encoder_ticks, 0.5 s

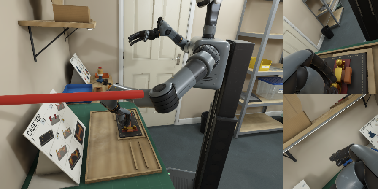R joints 9 81 21 136 -103 53 -75, 461 -118 1330, 35 85 -40, 91 -40 -5, 96, tips 17 -13 122, 29 106 123, 6 107 125, -18 107 121. L joints 38 59 -55 100 103 -72 -85, 457 187 875, 0 1 -100, 48 88 1, 8, tips 17 -36 123, 25 -60 124, 6 -59 125, -13 -41 62. Torso joints 752. Base. Camera 218 1036 1440, 15 -91 -38, -98 -19 5
2149,2966,2284,3601,872,2645,1199,96,17,-13,122,29,106,123,6,107,125,-18,107,121,2475,2722,1420,3181,3221,1232,1086,8,17,-36,123,25,-60,124,6,-59,125,-13,-41,62,752,0,0,2048

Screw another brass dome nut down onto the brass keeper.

2152,2968,2280,3600,872,2644,1200,96,17,-13,122,29,106,124,6,107,125,-18,107,121,2596,2583,1330,3057,3166,945,700,0,16,-40,122,25,-57,123,6,-56,124,-13,-41,62,752,0,0,2048
